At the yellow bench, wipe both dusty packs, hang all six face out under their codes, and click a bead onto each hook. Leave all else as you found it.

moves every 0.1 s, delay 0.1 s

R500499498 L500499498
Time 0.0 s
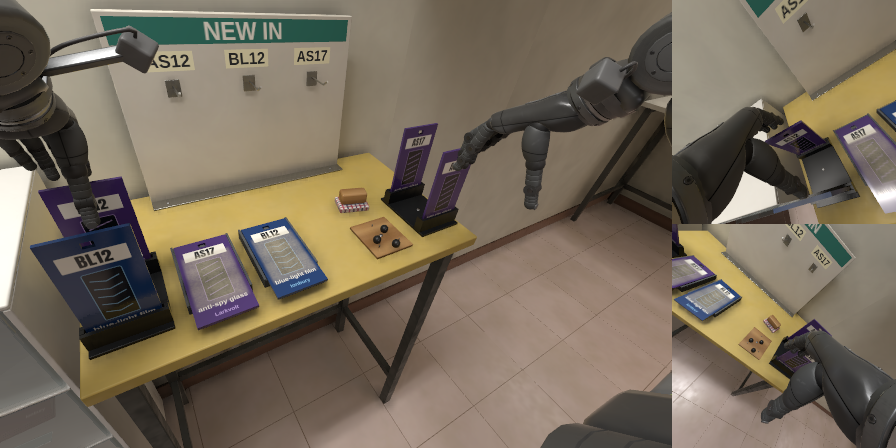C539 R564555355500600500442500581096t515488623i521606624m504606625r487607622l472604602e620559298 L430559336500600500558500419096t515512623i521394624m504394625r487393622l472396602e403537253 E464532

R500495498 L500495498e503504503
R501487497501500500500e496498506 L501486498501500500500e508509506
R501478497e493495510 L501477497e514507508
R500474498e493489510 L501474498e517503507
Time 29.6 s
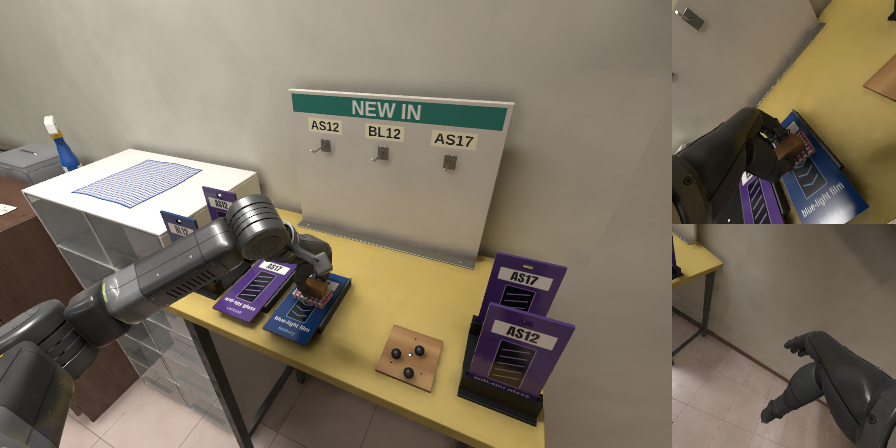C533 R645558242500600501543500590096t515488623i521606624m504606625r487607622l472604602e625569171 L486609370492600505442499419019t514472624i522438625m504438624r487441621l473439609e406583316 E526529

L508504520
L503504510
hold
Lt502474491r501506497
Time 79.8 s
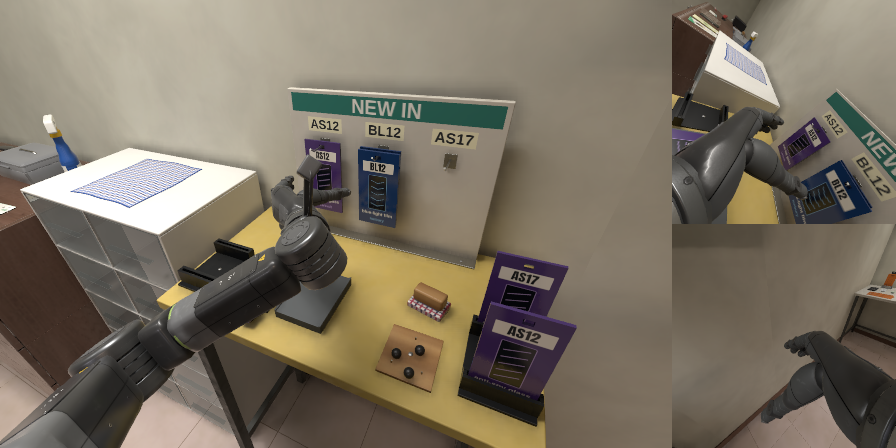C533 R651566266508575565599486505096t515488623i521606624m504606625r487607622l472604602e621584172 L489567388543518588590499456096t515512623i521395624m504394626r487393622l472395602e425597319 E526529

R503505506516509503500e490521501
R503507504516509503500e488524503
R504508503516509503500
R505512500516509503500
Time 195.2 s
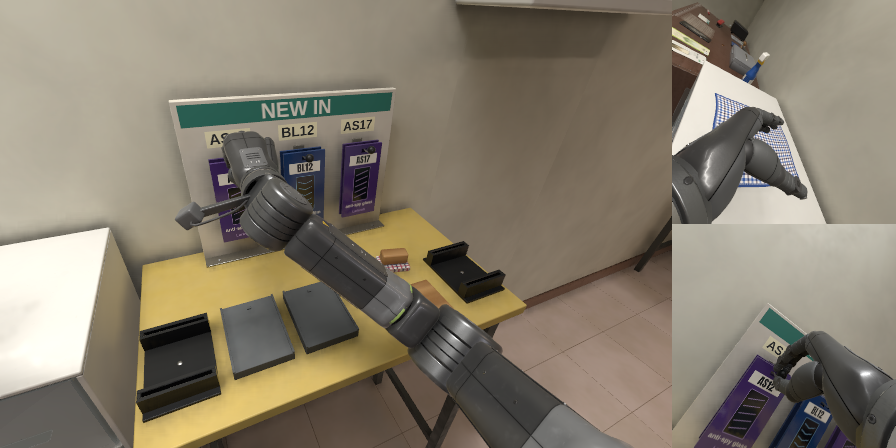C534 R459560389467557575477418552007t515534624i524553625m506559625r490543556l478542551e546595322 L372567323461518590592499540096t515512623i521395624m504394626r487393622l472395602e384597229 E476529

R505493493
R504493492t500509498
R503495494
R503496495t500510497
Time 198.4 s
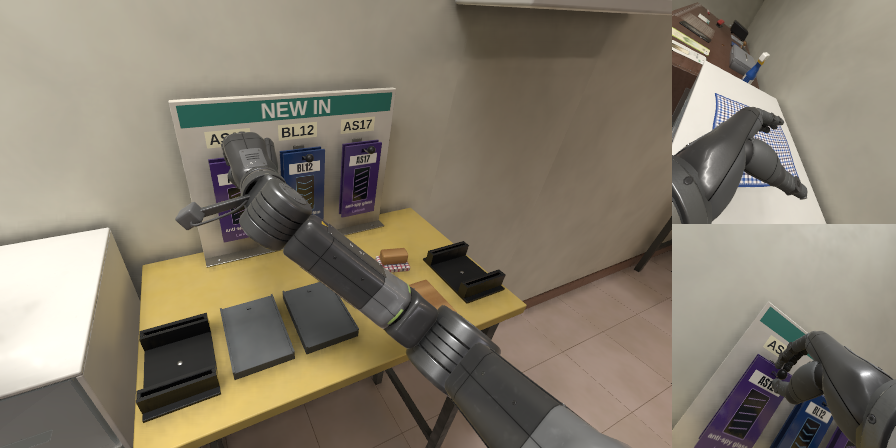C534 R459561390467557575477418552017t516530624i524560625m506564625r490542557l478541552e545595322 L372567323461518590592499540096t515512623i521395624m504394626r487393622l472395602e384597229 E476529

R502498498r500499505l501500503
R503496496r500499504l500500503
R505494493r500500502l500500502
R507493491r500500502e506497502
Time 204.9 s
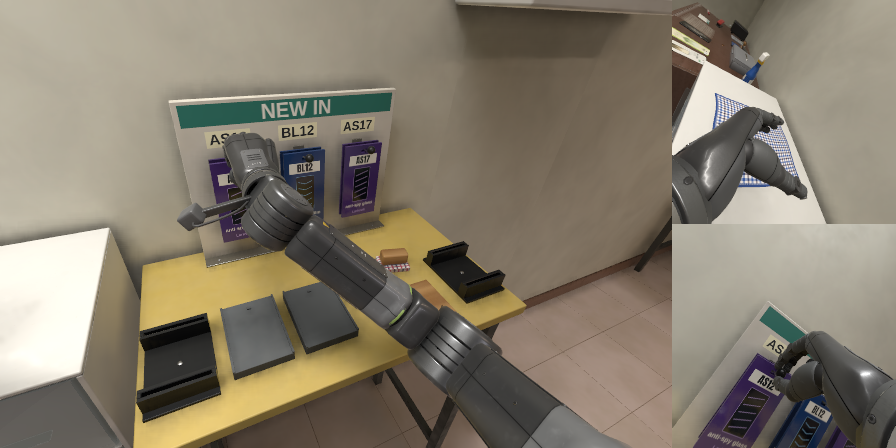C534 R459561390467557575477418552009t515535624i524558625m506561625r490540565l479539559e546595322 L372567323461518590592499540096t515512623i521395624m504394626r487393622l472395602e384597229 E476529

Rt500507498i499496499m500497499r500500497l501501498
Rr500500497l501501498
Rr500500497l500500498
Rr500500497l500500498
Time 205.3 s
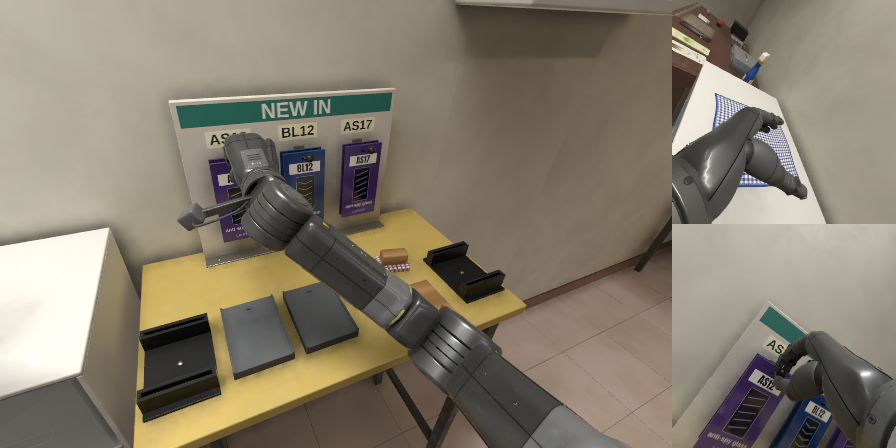C534 R459561390467557575477418552009t515535624i524557626m507560625r490540561l479540555e546595322 L372567323461518590592499540096t515512623i521395624m504394626r487393622l472395602e384597229 E476529

hold
Rr500501498l500501498
hold
hold
Rr499501499l500501499
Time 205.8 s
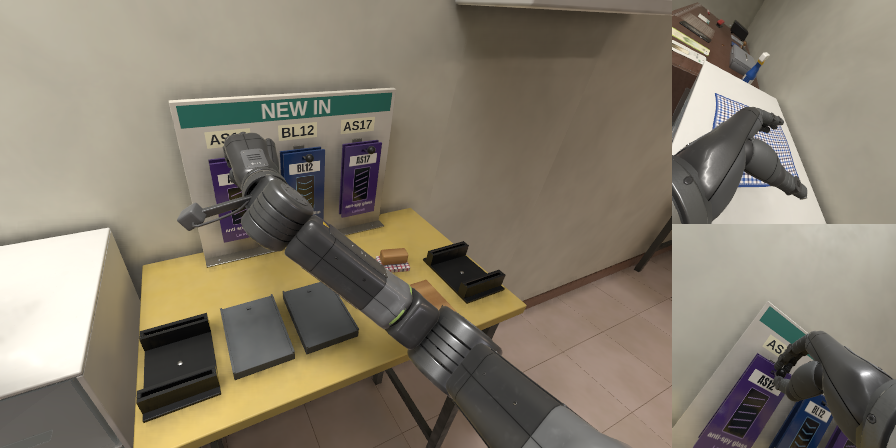C534 R459561390467557575477418552009t515535624i524557626m507560625r490541557l478541552e546595322 L372567323461518590592499540096t515512623i521395624m504394626r487393622l472395602e384597229 E476529

R502498498
hold
R502497498r500501499l500500499
R502497497t500508497i499495498
Rr500502499
Rt500509497m499496498
Rt501510497i499494498m499495498
hold
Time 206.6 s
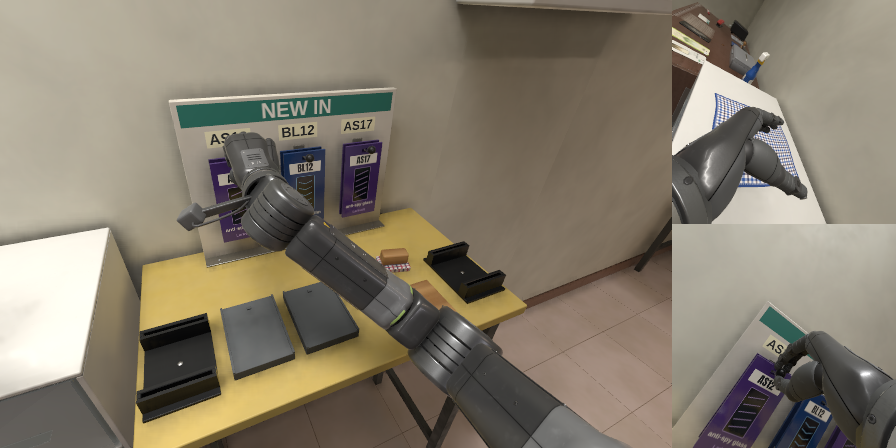C534 R459561389467558575477418553009t515535624i524558625m506561625r490543556l478542551e546595321 L373567323461518590592499540096t515512623i521395624m504394626r487393622l472395602e384597229 E476529

Rt501511497i499493498m500494498
hold
Rt500505499i499496499m500497499
R501498499t500500499i499500500m500500499
Rt500499500i500501500m500501500
Rt500499500i500502500m500502500
R502497497t500498500i500502500m500503500
R504494493t500498500i500503500m500503500
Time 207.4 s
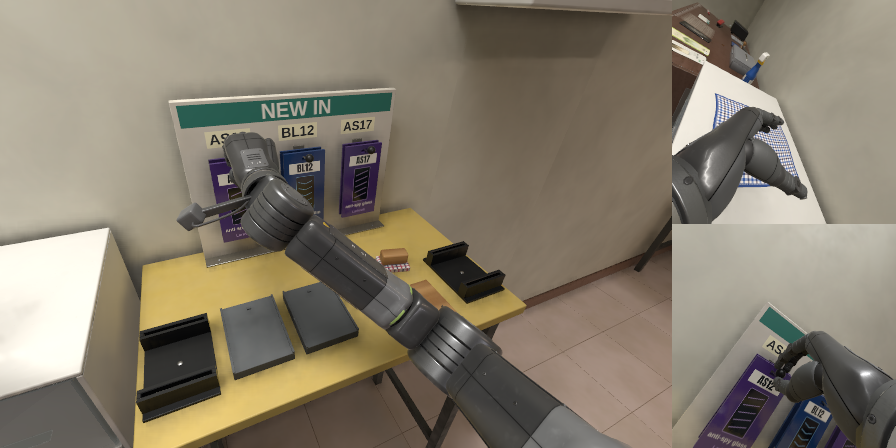C534 R459560389467557575477418552013t515533624i524559626m506562625r490543556l478542551e546595322 L372567323461518590592499540096t515512623i521395624m504394626r487393622l472395602e384597229 E476529

R509488486t500491500i500510500m500508500r500498504l500499503e507496503
R515482479i500510499r500499503
R526482485r500498507l501498506
R539489501t500497500i500503500r500500504l501499504
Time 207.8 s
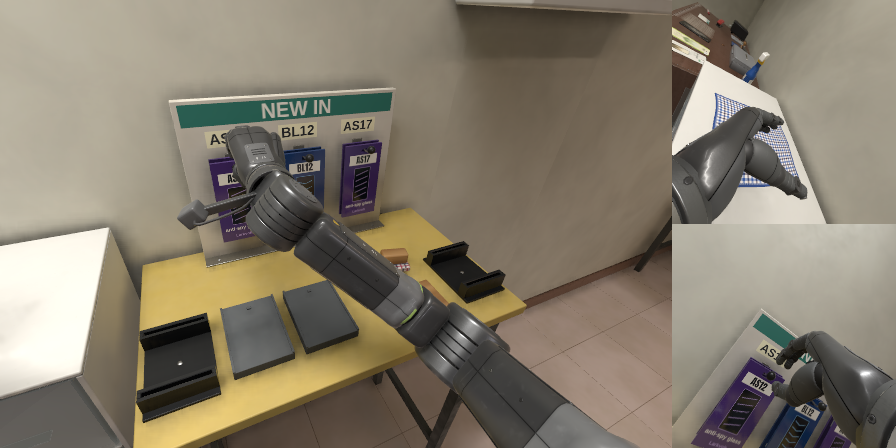C534 R463555383466557575477418552029t515525624i524569625m506570625r490542559l478541553e548594323 L372567323461518590592499540096t515512623i521395624m504394626r487393622l472395602e384597229 E476529

R549496516r500500504l500500503
R552499521r500500502l500500502e547496498
R551500523r500500502e547494496
R547502525e542494494
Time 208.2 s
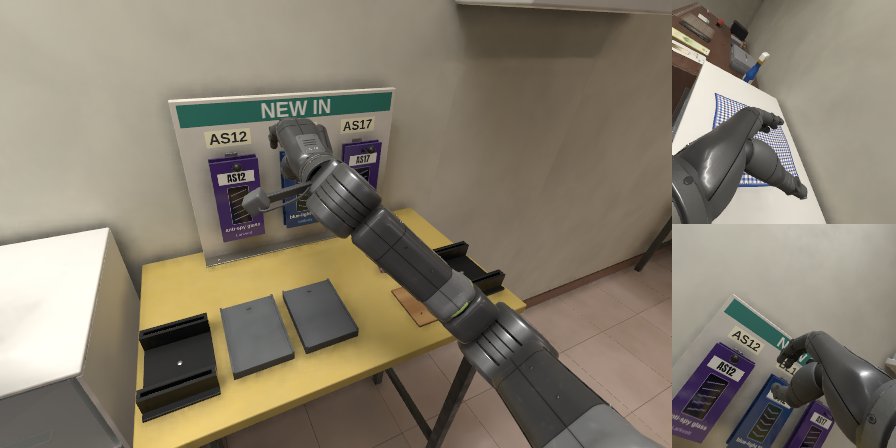C534 R483554389467557575477418552032t514524624i524571626m506571625r490541564l478540558e563593322 L372567323461518590592499540096t515512623i521395624m504394626r487393622l472395602e384596229 E476529

R532507526r500499501l501500501
R511513526r500499501
R496515522
R492513516r500500501l500500501
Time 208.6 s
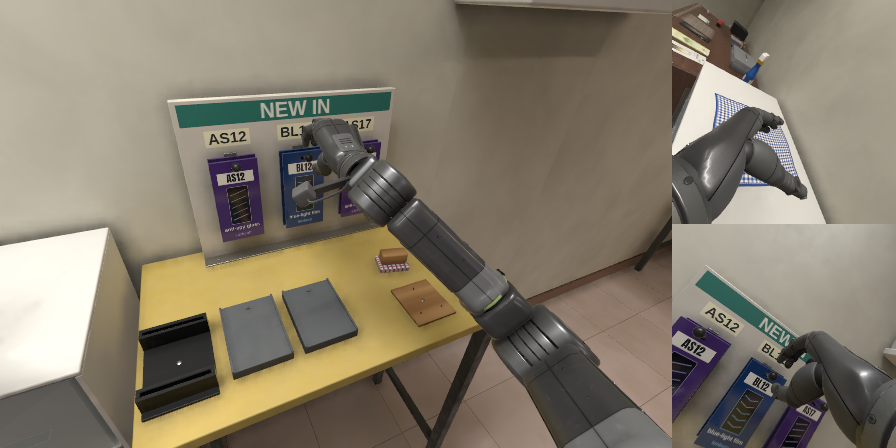C534 R493558401466557575477418553032t514524624i524571626m506571625r490540565l479539559e574592321 L372567323461518590592499540096t515512623i521395624m504394626r487393622l472395602e384597229 E476529

R495507508
R499502503
hold
hold
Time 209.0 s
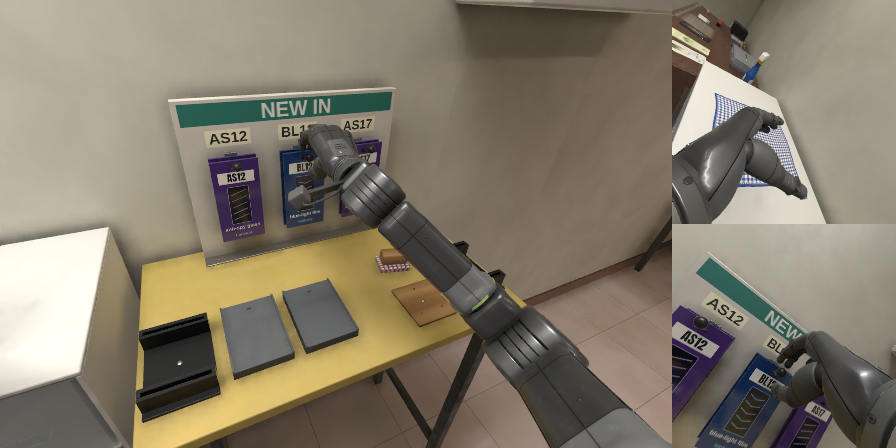C534 R491561404467557575477418553032t514524624i524570626m506571625r490541566l478539560e572593320 L372567323461518590592499540096t515512623i521395624m504394626r487393622l472395602e384597229 E476529

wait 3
R500498498
R499498498
hold
hold
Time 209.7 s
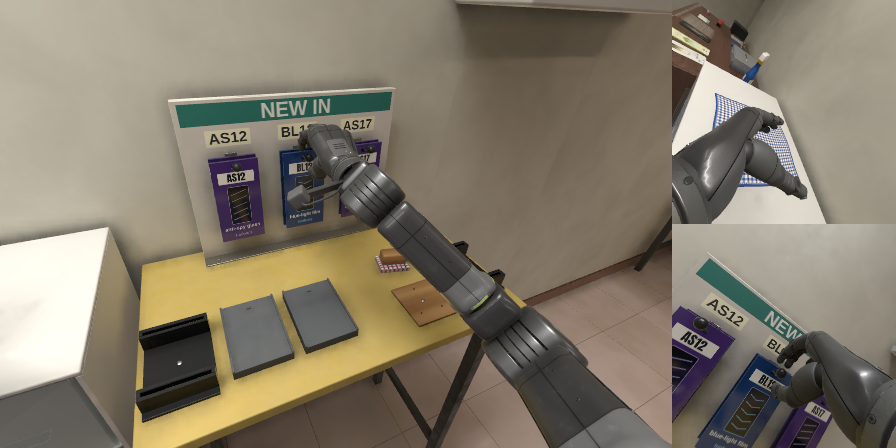C534 R491561404467557575477418552032t514524624i524570626m506571625r490541566l478539560e572593321 L372567323461518590592499540096t515512623i521395624m504394626r487393622l472395602e384597229 E476529

hold
Rt501504500i500494500m500495500
hold
Rt500504500i500494500m500495500
Rt500503500i500494500m500495500
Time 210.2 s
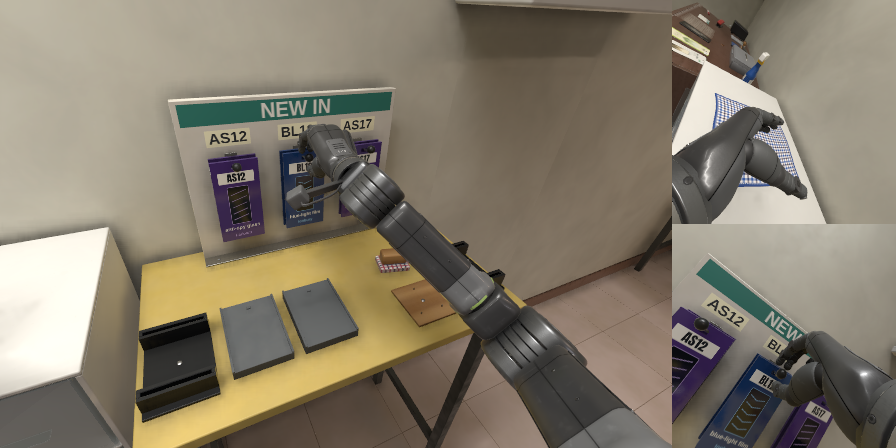C534 R491561404467557575477418552024t515527624i524565626m506566625r490541566l478539560e571593321 L372567323461518590592499540096t515512623i521395624m504394626r487393622l472395602e384597229 E476529

Rt500503500i500494500m500495500
Rt500503500i500494500m500495500
Rt500504500i500493499m500495500
Rt500504500i500493499m500500499
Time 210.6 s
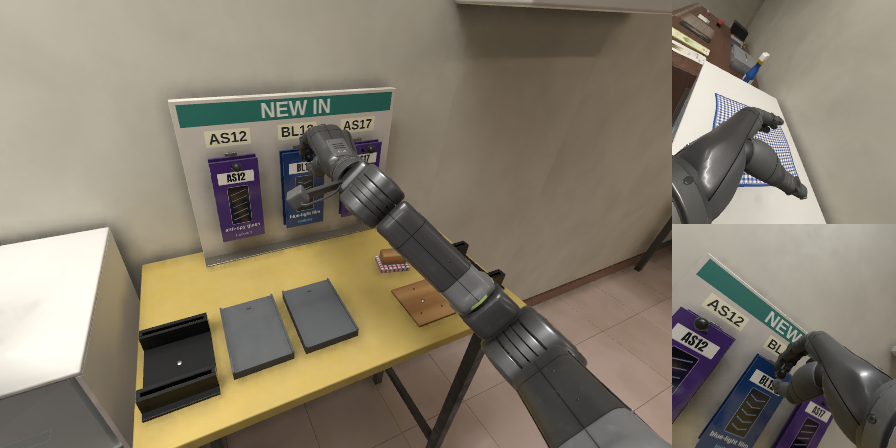C534 R491561404467557575477418552015t515530624i524558626m506561626r490541566l478539560e572593321 L372567323461518590592499540096t515512623i521395624m504394626r487393622l472395602e384597229 E476529

Rt500504500i500494499m500500499
Rt500504500i499500500
R501499499t500504500
Rt500503499i499497499m500498499
Rt501507498i499493498m500496499r500500497l501500498
Rm500495498
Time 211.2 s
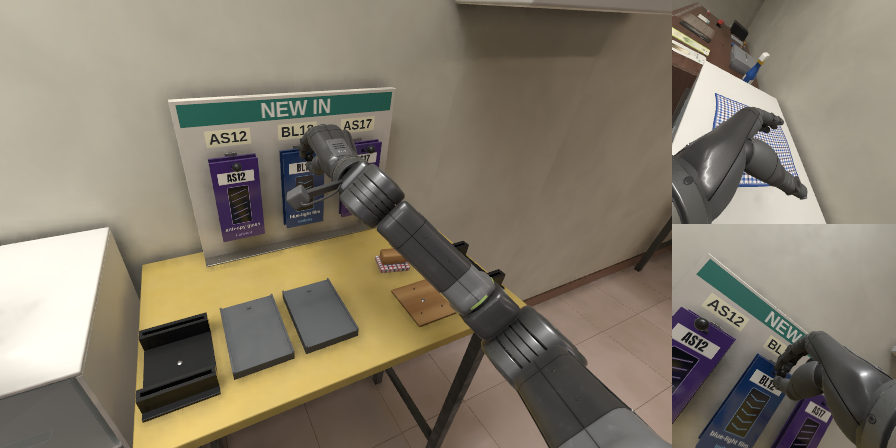C534 R491561404467557575477418552009t515535624i524556626m506562625r490541566l478539560e572593321 L372567323461518590592499540096t515512623i521395624m504394626r487393622l472395602e384597229 E476529

Rt501508498i498493498r500500497l501500497
Rr500500497l501500497
Rr500500497
Rr500500497l500500498
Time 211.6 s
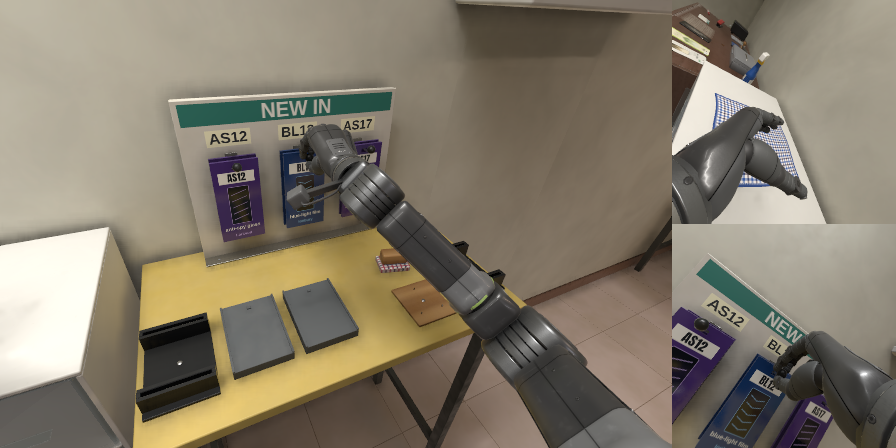C534 R491560404467557575477418552008t515535624i524554626m506561625r490540562l479539556e572593321 L372567323461518590592499540096t515512623i521395624m504394626r487393622l472395602e384597229 E476529

Rr500500497l500500498
hold
Rr500501497l500501498
hold
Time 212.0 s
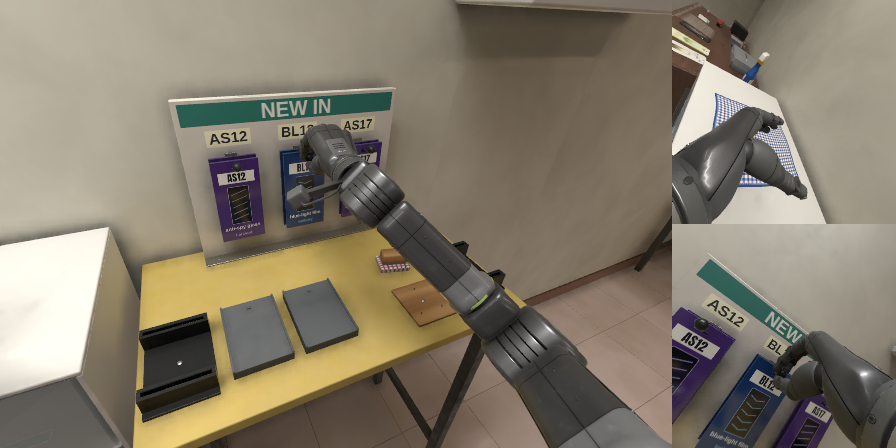C534 R491560404467557575477418552008t515535624i524554626m506561625r490540559l479540554e572593321 L372567323461518590592499540096t515512623i521395624m504394626r487393622l472395602e384597229 E476529

hold
R502498498t500508498m500496499r499501499l500501499
hold
R502498498
R502497497t500510497m500495498r500501499l500501499
Rt501511496i498492497m500494497
Rr500501499
hold
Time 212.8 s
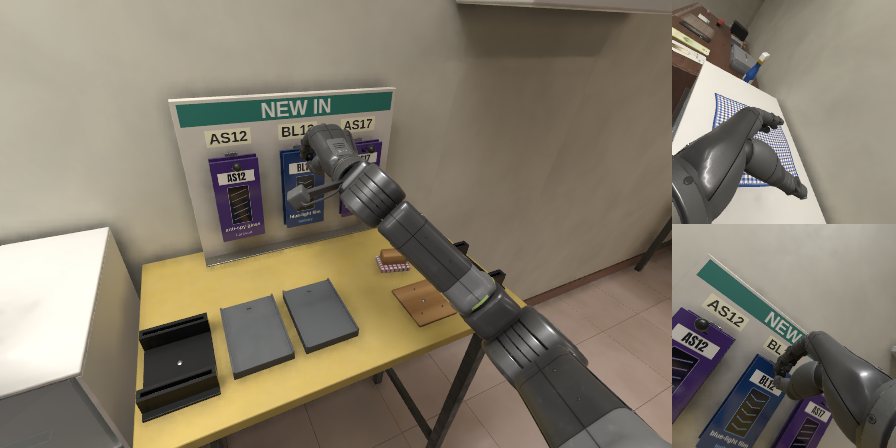C534 R491560403467558575477418553007t515536624i524555626m506561625r490542556l478542551e572593320 L372567323461518590592499540096t515512623i521395624m504394626r487393622l472395602e384596229 E476529

hold
R501498499t500505499i499496499m500497499
Rt500500501i500499500m500499500
R501498499t500499500i500501500m500501500
R501498498t500499500i500502500m500502500
R503495494t500498499i499502499m500503499
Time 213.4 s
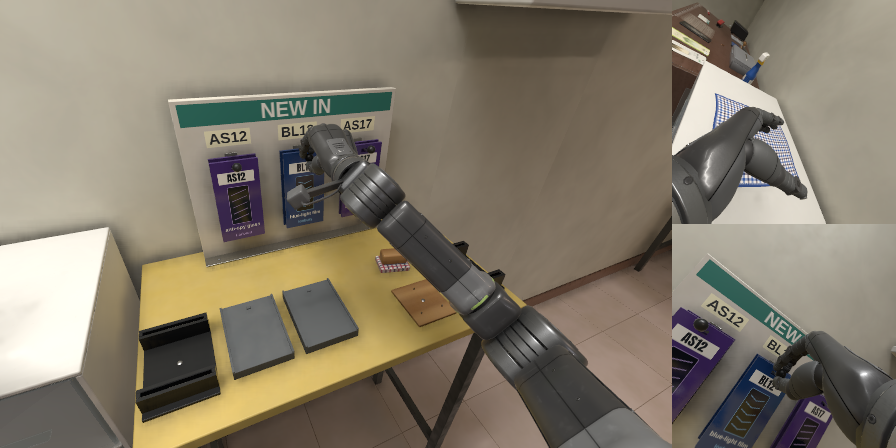C534 R491560404467557575477418553010t515534625i524556626m506562626r490543556l478542551e572593321 L372567323461518590592499540096t515512623i521395624m504394626r487393622l472395602e384597229 E476529

R506491489t500498500i499503500m500503500
R512485482t500492500i499512499m500508500r500499504l501498502
R518481479t500491500i500514500m500508500l500499502
R532485492i500510500m500505500r500498507l500499504
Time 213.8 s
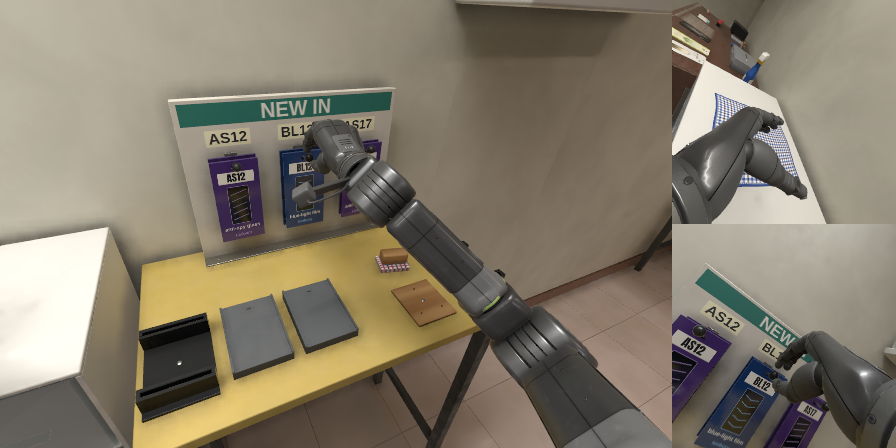C534 R494556398467557575477418552022t515529625i523564626m507568625r490542558l478541552e574592320 L372567323461518590592499540096t515512623i521395624m504394626r487393622l472395602e384597229 E476529

R544493509m500501500l500499503e538486491
R552497520r500500504l501498504
R551499522r500500502l501498503
R547502524r500500502l501499504
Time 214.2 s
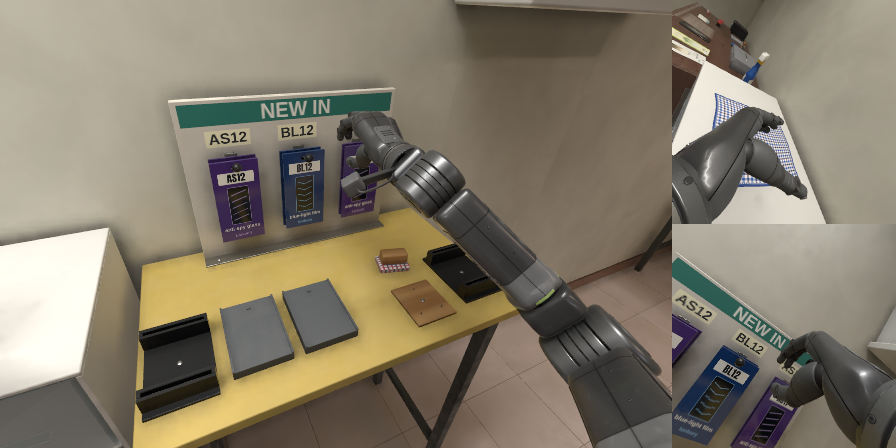C534 R512554402467557575477418552032t515524624i523570626m507571625r490541564l478539556e588587317 L372567323461518590592499540096t515512623i521395624m504394626r487393622l472395602e384597229 E476529

R540504525l500500502
R521509525r500500501
R502514524l500500501
R492514519
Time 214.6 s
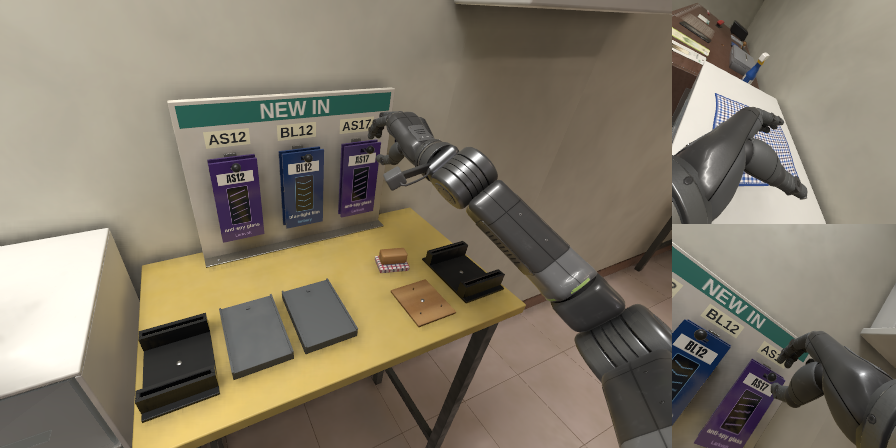C534 R525557413466557575477418553032t515523624i523570626m507571625r490541565l478539559e597583314 L372567323461518590592499540096t515512623i521395624m504394626r487393622l472395602e384597229 E476529

R492509512
R496503505
hold
hold
